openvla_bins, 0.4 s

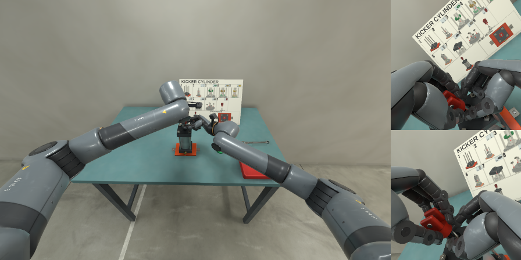R -47 -23 693, -94 24 23, 4 -60 80, 1, tips 16 34 123, 24 58 125, 6 45 63, -13 42 57. L -53 -44 667, 0 74 67, -6 67 -74, 15, tips 14 -33 122, 25 -64 124, 6 -66 125, -14 -60 121. Base. Head 0 42. Camera 633, 0 -74 -67

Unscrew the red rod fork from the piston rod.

128 128 128 128 128 128 0 129 127 128 128 127 127 128 128 128 128 129 127 128 128 129 129 61 68 1 128 128 128 128 128 128 128 128 128 128 128 128 128 128 128 128 128
